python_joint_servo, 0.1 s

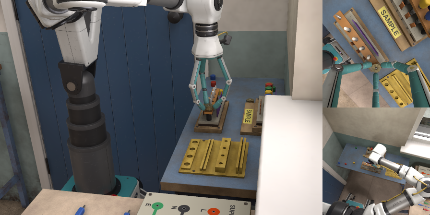R joints 122 52 -119 129 97 -74 137, 492 -196 79, 0 0 -100, 42 -91 0, 26, tips 0 -19 199, 15 11 199, -18 9 200. Torso joints 279. Base. Camera 668 -1287 569, -25 88 -41, 97 25 -7
arm.servo_j([2.122, 0.907, -2.080, 2.252, 1.696, -1.293, 2.392])
arm.gripper.move(0.026)
arm.move_thumb(0.000, -0.019, 0.199)
arm.move_index(0.015, 0.011, 0.199)
arm.move_middle(-0.018, 0.009, 0.200)
torso.move(0.279)
base.move(0.000, 0.000, 0.000)

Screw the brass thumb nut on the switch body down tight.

arm.servo_j([2.125, 0.912, -2.063, 2.251, 1.710, -1.309, 2.099])
arm.gripper.move(0.028)
arm.move_thumb(0.000, -0.020, 0.200)
arm.move_index(0.018, 0.011, 0.199)
arm.move_middle(-0.018, 0.010, 0.200)
